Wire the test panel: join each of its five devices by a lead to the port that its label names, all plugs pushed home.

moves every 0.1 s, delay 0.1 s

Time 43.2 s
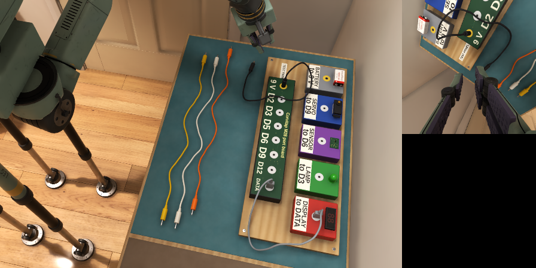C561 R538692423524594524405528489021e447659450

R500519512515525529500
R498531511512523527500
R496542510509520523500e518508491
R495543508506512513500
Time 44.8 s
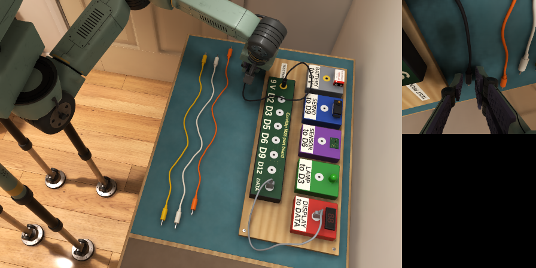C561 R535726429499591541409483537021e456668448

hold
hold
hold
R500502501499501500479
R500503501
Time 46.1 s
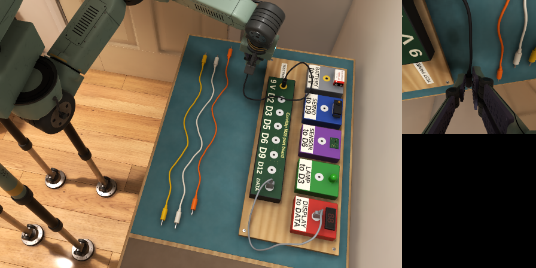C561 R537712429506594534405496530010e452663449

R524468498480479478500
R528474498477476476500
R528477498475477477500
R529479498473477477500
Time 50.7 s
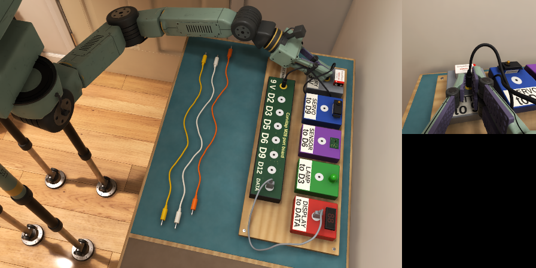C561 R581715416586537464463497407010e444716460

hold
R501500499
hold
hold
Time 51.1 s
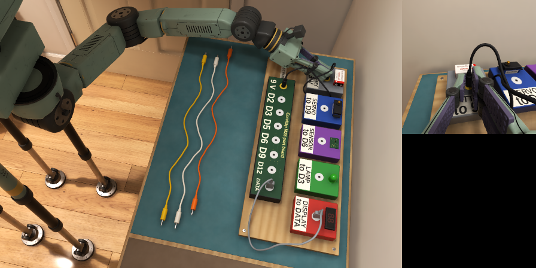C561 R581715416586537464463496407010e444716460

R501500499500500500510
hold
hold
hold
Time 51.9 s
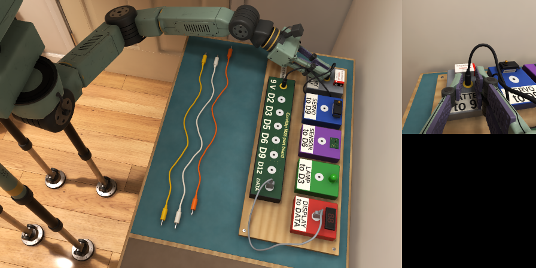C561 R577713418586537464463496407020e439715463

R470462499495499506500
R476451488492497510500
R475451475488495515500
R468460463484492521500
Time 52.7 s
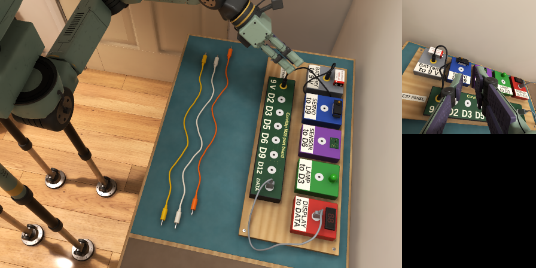C561 R547686397570562464496453412020e435682464

R454504447485484527500
R454506448485484527500
R454507448486483527500
R454509448488482527500
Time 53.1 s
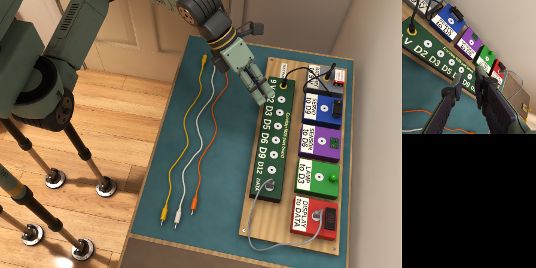C561 R527688375551578464538442428020e439668459

R455511449489482526500e521486484
R455513449490482525500e528497484
R455515449491482525500e533502482
R454516448492482525500e530496479
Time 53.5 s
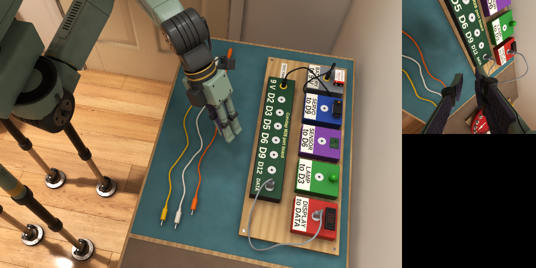C561 R506693353529588463575455452020e449663451

R461523454494484523500e523492480
R470534461495486520500e520496483
R481540471496490514500
R494539485498495507500
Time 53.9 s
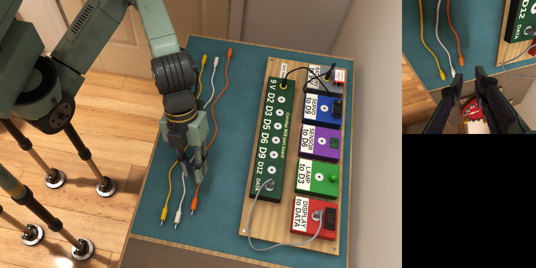C561 R491705335509592461594479475020e458661443

R501528495
R502513499
hold
hold
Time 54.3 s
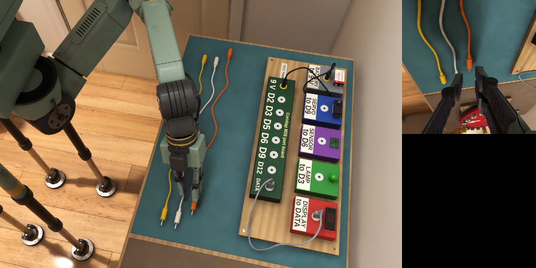C561 R490714332507591460596483477020e459663443

R502509500
R504518500
R505522500
R505521500
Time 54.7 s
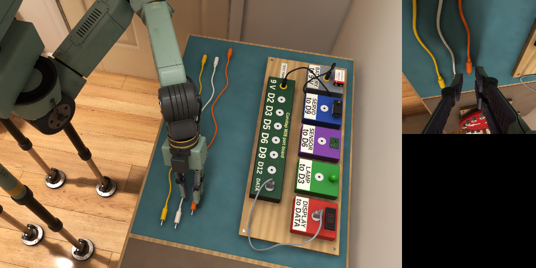C561 R491719332507591460596483477020e460665443

R503517500
R502511500
R501505500
hold
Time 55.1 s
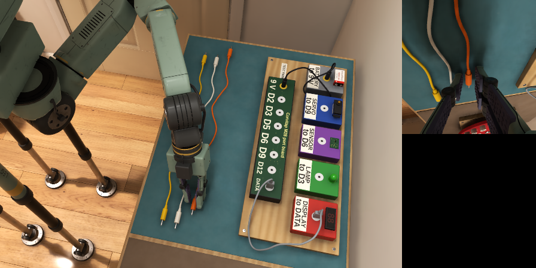C561 R493726332507591460596483477020e461667443

hold
R500502499499500500479
R500504499
hold
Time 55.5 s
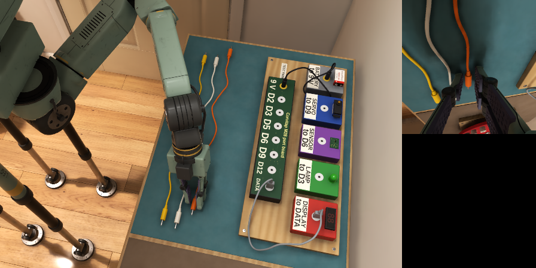C561 R493726332507591459596482477015e461667443

hold
hold
R499490501501501499500e499500501
R501477502501504496500e496497502
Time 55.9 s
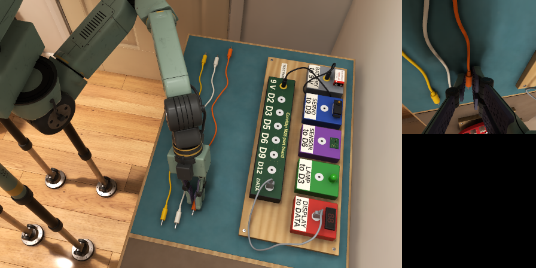C561 R493726332507591459596482477011e461667443

R508467506501512488500
R515466512501520480500
R519475516503524474500
R523485518504526471500
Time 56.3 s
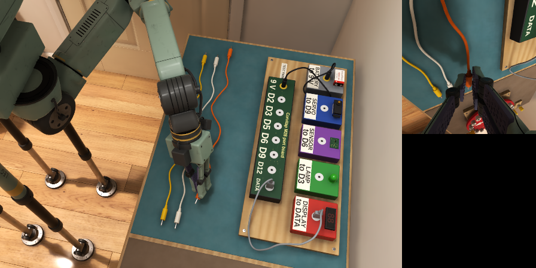C561 R498712337521588457578458453011e456668448

R524490519505526471500
R524490520507526470500
R524490520508524469500
R525490520509524469500
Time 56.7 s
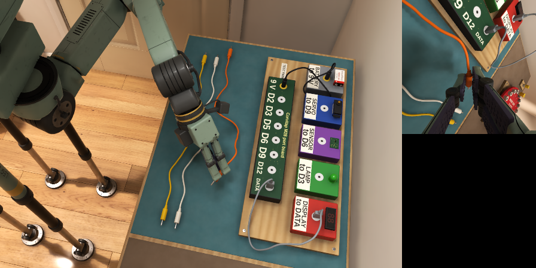C561 R509707345542578452530439427011e449677456

R525491520510524469500
R524491520510523469500
R524492521511522469500
R525492521512520469500
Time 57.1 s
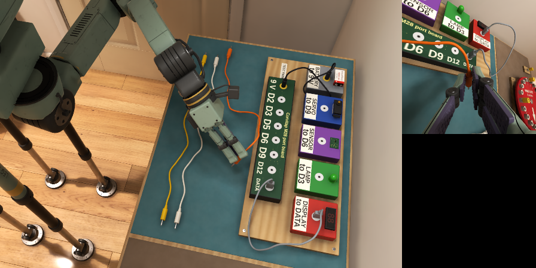C561 R520704354556562445474450417011e442690463

R526492521513518468500
R525495521514518467500
R522507519513516470500
R520518516511512475500e486533503
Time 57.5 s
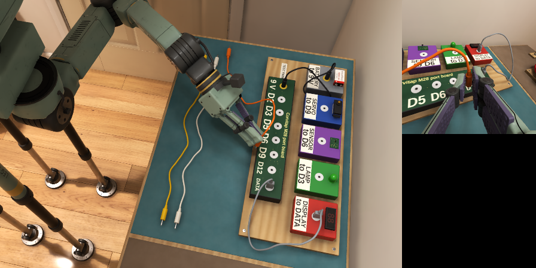C561 R531703362566543438437486423011e435704466

R517523504506507485500e495524500
R514521493503502494500
R513513488501500499500
R511504490
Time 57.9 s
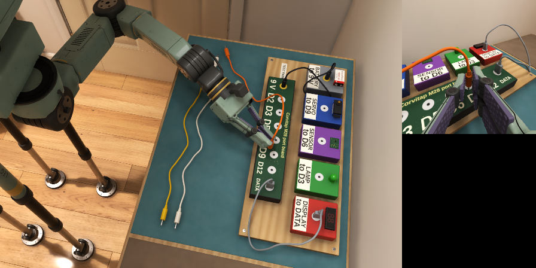C561 R538711361568537436432500427011e437711464

R507500494
hold
hold
hold
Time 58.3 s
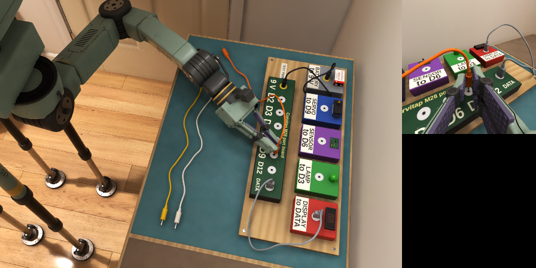C561 R539711360568537436432499427011e439711463

hold
hold
hold
hold
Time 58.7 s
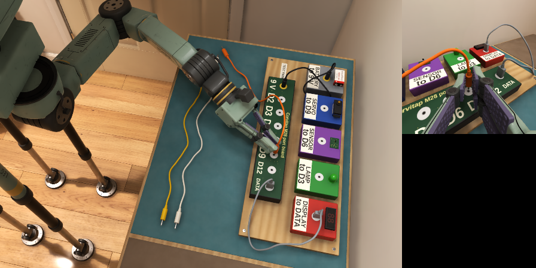C561 R539711360568537436432499427011e439711463

R500501500
R500502501500499501500
R500503501
R500504500
R500504500
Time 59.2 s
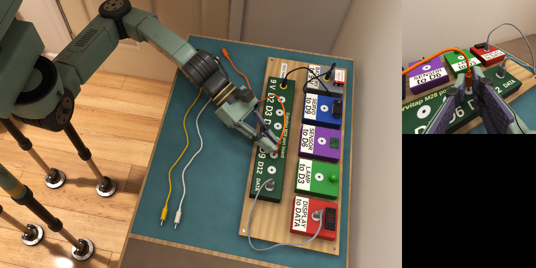C561 R539712360568538437432499426011e439711463

R500504500
R500504500500500501500
R500505500
R500504500501500501500
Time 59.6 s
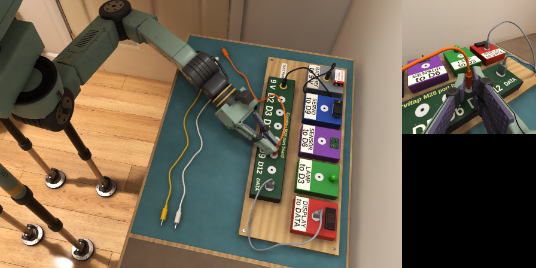C561 R539713360568538437432498426011e439712463

hold
hold
R500505500
R500508500
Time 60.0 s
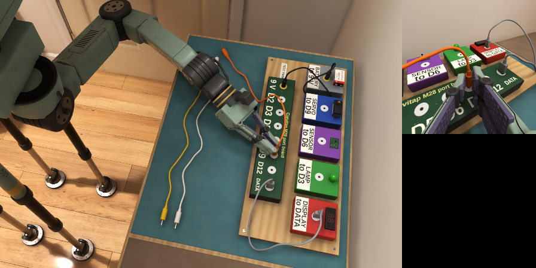C561 R539714360568538437432499426011e439712463

R500510500501500502500
R500513500503500503500
R501513500503500504500
R501515499503500505500
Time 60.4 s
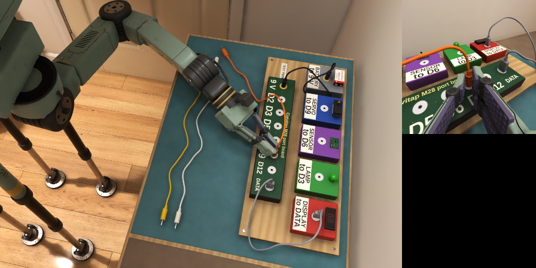C561 R539716360568539437432499426011e439713463

R501516499
hold
R500512500502500502500
R500507500501500501500
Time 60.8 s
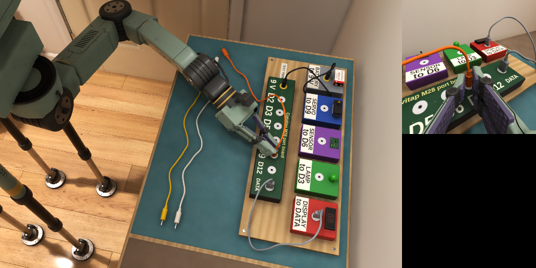C561 R540716360567539437432498426011e439713463

R500504500501500500500
R500501500500500500500
R500501500500500500500
hold
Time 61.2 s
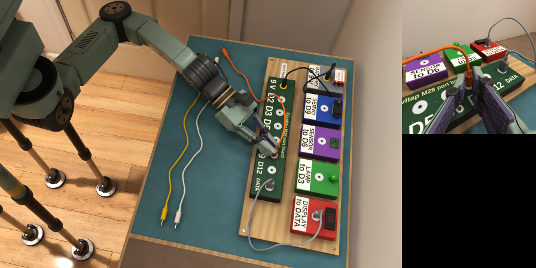C561 R539716360568538437432498426011e439714463

hold
R500500500500500500510
hold
hold
hold
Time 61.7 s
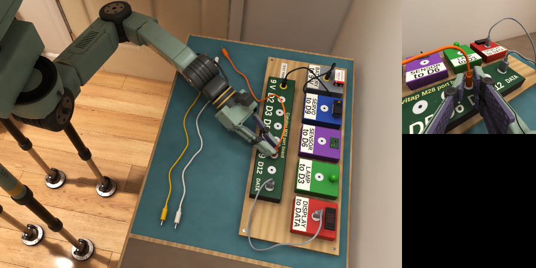C561 R540715360568538437432498426021e439714463

hold
hold
R495498504
R488493510
R482484518501500500500
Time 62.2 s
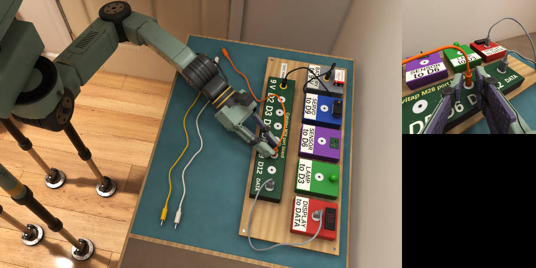C561 R539715360568538437432498426021e438714464

R478475522502501501500
R482464523505501503500
R490454520509501505500
R496452524514503509500
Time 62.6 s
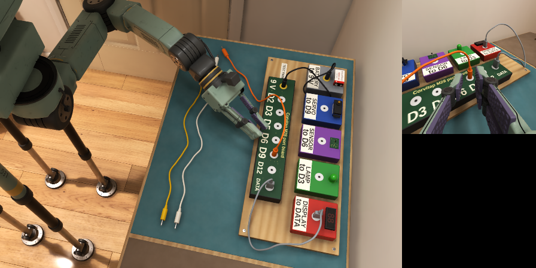C561 R531705370567541438432500426021e428705468

R497457535520505514500
R495472546525508518500
R494488554529509521500
R494499559530510524500
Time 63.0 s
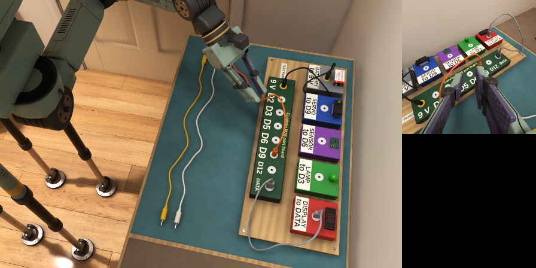C561 R529687387549573453425508434021e432676464

R493505563530511525500
R493509564529511525500
R493513566529511526500
R493516566528511527500
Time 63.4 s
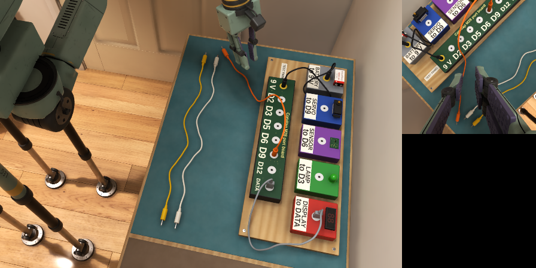C561 R526690414513598486413504451021e442661454

R493519565527511527500
R493527557524510523500
R492538542518507517500
R492543526511504512500
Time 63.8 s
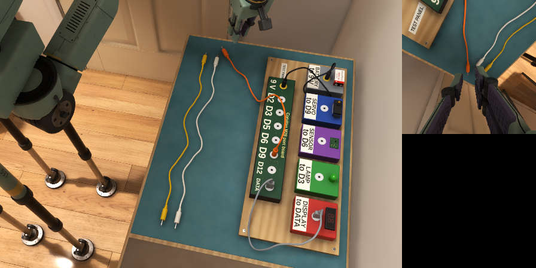C561 R523700439479595522408488463021e451660448

R493540511506502506500
R496527502
R498512500
hold
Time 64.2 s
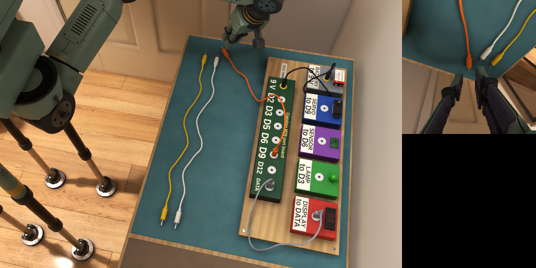C561 R521713444472591529408483465021e451664450

hold
R498509500
R496518500
R496523500500500501500
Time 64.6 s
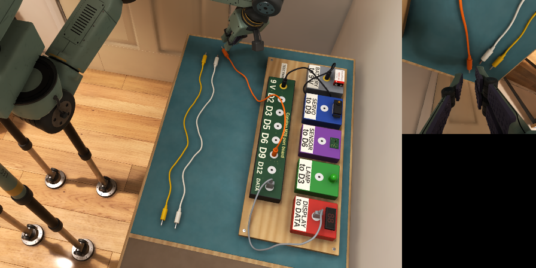C561 R520717444472591530408483464021e450666452

R496523499
R497518499
R498511499
R499505499
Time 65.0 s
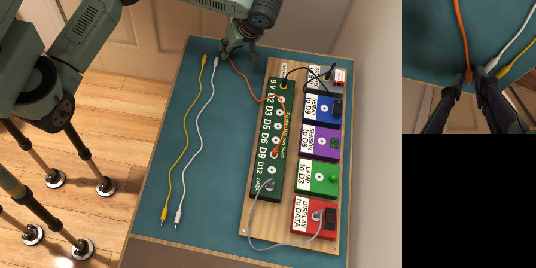C561 R519725444471591530408483464021e450669453

hold
hold
R500502500499499500479
R500503500
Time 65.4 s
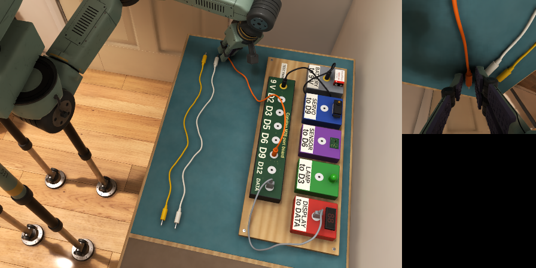C561 R519726444471591529408482464019e450670453

R500503500
hold
hold
R501490500500499498500
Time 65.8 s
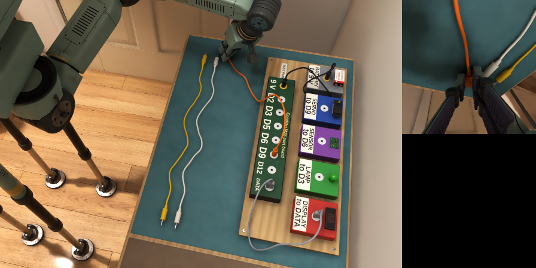C561 R518726443471591528408482464011e450670453

R501477499501498496500
R504462497501496493500
R509456492500493488500
R518460484498486479500
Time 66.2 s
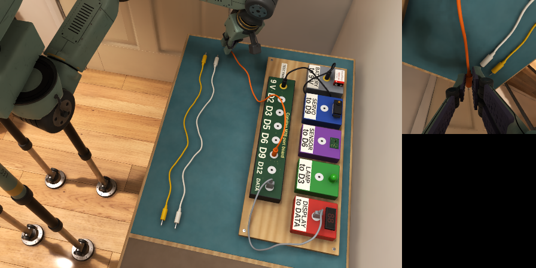C561 R521712442480594527410493458010e447663452

R527466476497481471500
R533472471495479468500e491503506
R535475470493479466500e492510509
R535479470491479466500
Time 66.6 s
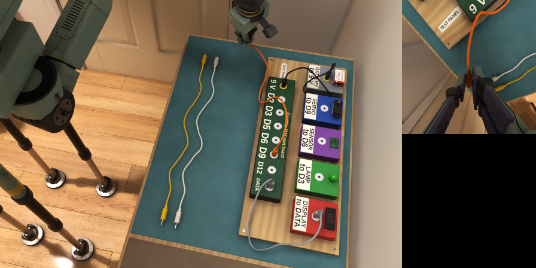C561 R534699430518597519431526432010e443662454

R535480470490480467500e496513508
R536483469488481467500e503524509
R537487467486481467500e506524507
R537490467484482467500
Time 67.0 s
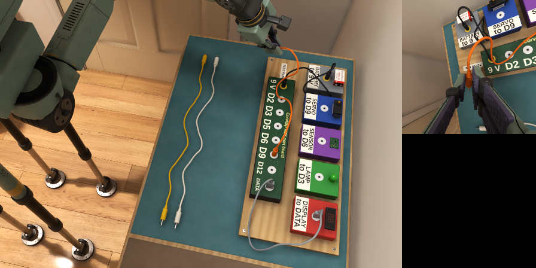C561 R549692416557581514471535411010e443669457

R536492467482483467500
R538496467480485467500
R536503469480487469500e518529498
R528520474484490475500
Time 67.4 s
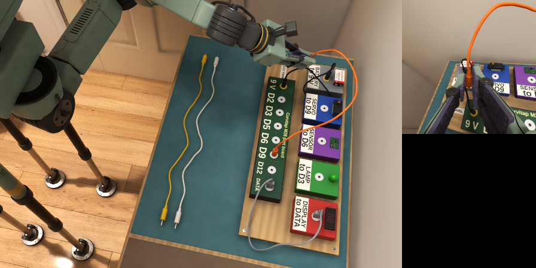C561 R564689402585551512506513401010e449679457

R520536480488494482500
R511544489494497490500
R505543495498499496500
R507530491e508518496
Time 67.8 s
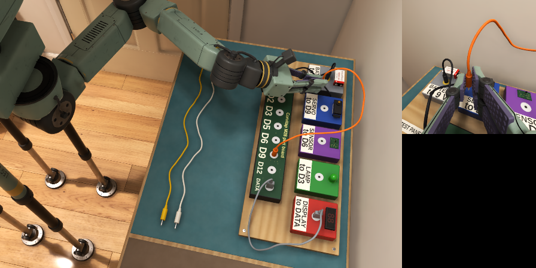C561 R570706396592537512513499401010e454696456

R513516485e515506490
R514507485e517501488
R511503489e514500490
R506500494e507499494
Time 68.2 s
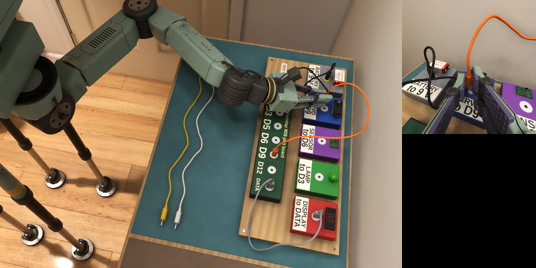C561 R575710390592537512513500401010e460698452

Re503500499
R500500500
hold
hold
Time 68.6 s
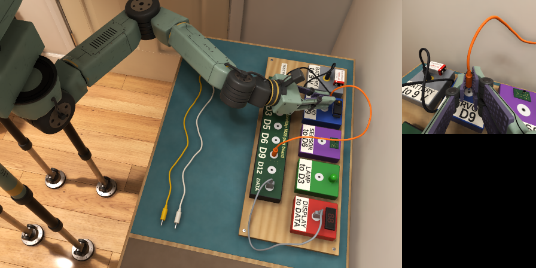C561 R576710390592537512513500401010e461698451

hold
R500501500499500500500
R499503499498500500500
R499504500498500500500
R500504500
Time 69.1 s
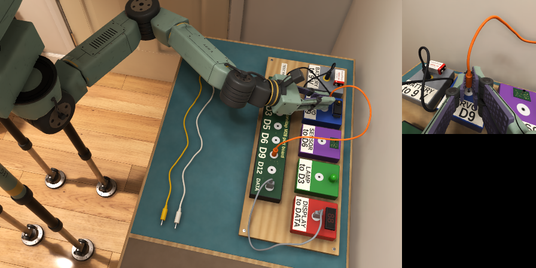C561 R575711390592538511513498401010e461699451

R500504500
R500504500
R500505500
R500505500500500501500
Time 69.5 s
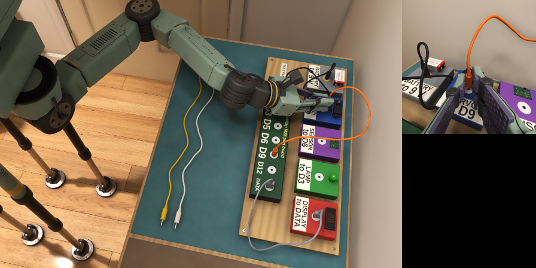C561 R575713390592537511513497401010e460700452

hold
hold
hold
R500506500
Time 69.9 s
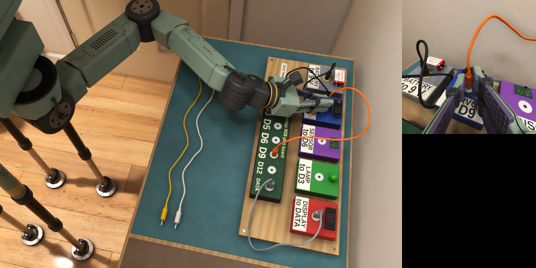C561 R575713390592538511513498401010e460700451

R500509500500500502500
R501511500
R501513500499500504500
R501515500499500505500
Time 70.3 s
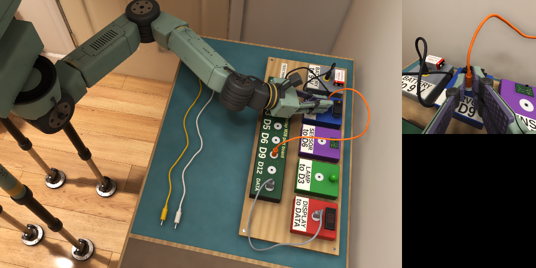C561 R575715390592538511512497401010e460702451

R501516500499500505500
R501515500499500505500
hold
R501511500500500503500
R501507500500500501500e500499500
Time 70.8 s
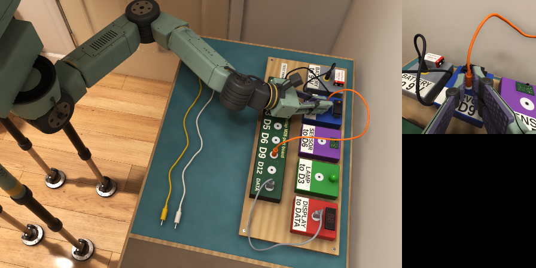C561 R575715390592539510512497401010e461702451

R501503500500500500500e500498500
R500500500500500499500e499498501
hold
hold
